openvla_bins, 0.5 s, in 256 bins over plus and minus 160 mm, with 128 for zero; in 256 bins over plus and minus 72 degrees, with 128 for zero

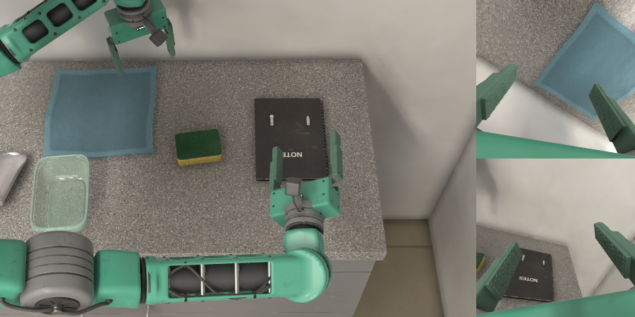R 120 -20 1214, 7 -84 54, 84 -24 -48, 104. L -194 -210 1423, 3 54 84, -92 36 -19, 104. Camera 1248, -1 -53 -85

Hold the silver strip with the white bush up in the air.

103 178 134 115 113 120 255 128 128 128 128 128 128 255
